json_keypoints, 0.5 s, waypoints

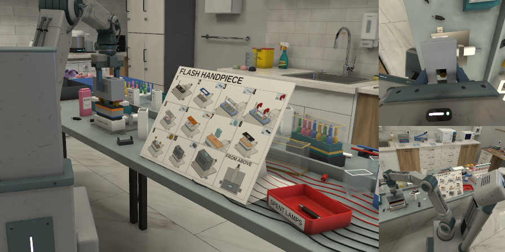R 524 -254 161, -1 0 -100, 35 -94 0, 56. Base. Camera -893 -51 384, 91 -34 -25, -34 -94 2
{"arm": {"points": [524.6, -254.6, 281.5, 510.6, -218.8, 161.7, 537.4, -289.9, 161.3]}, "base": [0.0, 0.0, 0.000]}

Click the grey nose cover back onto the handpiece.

{"arm": {"points": [526.4, -254.2, 275.3, 514.2, -224.0, 155.4, 536.7, -283.7, 155.1]}}
